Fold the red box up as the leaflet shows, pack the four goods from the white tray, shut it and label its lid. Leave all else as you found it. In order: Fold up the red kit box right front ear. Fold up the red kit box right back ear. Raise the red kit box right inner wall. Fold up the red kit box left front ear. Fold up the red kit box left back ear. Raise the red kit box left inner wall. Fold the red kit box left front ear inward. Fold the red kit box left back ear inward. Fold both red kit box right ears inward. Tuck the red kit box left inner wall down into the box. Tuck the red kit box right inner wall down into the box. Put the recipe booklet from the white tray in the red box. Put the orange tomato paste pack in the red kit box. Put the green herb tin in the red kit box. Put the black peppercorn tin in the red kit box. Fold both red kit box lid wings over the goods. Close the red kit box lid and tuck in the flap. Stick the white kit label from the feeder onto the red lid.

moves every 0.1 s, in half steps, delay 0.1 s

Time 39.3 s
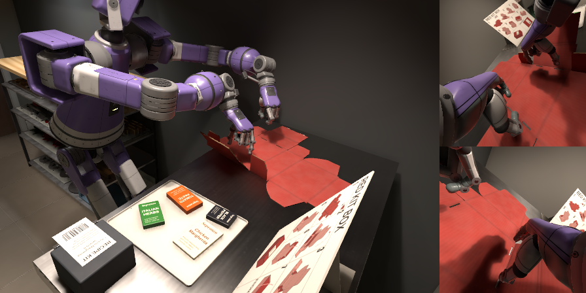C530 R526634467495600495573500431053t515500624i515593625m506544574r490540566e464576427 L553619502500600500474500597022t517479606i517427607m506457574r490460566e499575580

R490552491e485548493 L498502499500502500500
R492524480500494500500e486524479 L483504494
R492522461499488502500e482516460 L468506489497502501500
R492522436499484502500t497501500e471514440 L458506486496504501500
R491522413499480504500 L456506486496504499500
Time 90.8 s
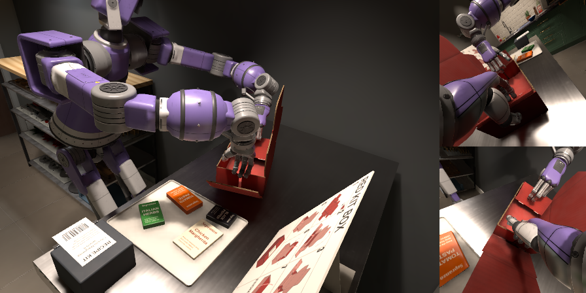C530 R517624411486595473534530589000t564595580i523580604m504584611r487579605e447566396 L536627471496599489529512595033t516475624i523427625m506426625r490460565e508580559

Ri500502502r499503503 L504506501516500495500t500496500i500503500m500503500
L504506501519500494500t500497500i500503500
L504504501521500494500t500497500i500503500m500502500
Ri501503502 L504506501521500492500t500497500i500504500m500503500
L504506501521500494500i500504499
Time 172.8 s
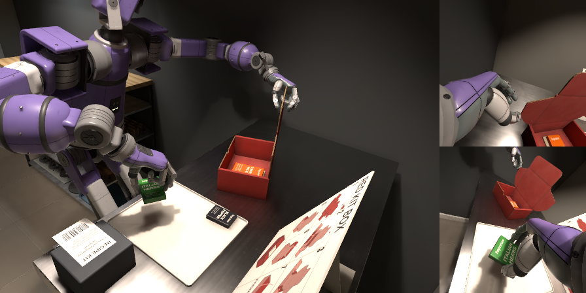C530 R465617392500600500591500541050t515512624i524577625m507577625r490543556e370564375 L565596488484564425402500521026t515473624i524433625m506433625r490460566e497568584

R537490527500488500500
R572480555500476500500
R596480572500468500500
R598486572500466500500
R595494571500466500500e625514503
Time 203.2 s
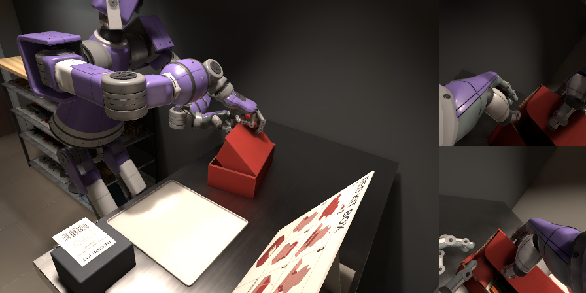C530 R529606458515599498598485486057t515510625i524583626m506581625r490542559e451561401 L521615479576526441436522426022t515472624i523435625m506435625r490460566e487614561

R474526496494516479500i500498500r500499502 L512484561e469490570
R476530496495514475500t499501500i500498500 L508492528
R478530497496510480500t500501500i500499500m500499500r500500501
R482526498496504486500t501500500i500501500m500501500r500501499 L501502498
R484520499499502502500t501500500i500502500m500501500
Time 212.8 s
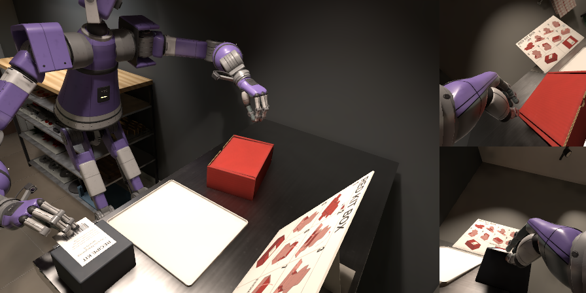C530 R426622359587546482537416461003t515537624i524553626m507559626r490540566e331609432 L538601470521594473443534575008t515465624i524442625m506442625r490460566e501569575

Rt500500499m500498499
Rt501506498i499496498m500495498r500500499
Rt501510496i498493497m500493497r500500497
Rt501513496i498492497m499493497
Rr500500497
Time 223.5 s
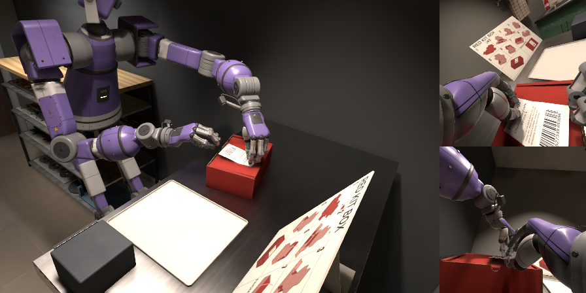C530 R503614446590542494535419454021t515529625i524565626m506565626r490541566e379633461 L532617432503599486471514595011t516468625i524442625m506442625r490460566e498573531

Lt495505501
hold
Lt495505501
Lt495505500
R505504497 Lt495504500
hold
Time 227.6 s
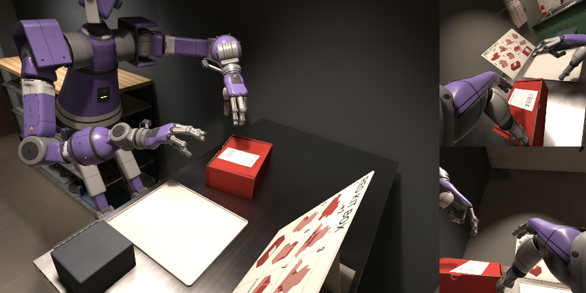C530 R488607429590542495535419454096t515488623i524605624m506606625r490541566e365627445 L517598462504599487471514595096t515512623i524394624m506394626r490460566e503565565

hold
hold
hold
hold
hold
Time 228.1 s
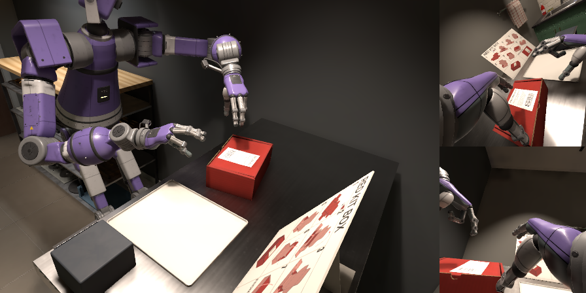C530 R488607429590542494535419454096t515488623i524605624m506606625r490541566e365627445 L517598462504599487471514595096t515512623i524394624m506394626r490460566e503565565

hold
hold
hold
hold
hold
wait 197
done
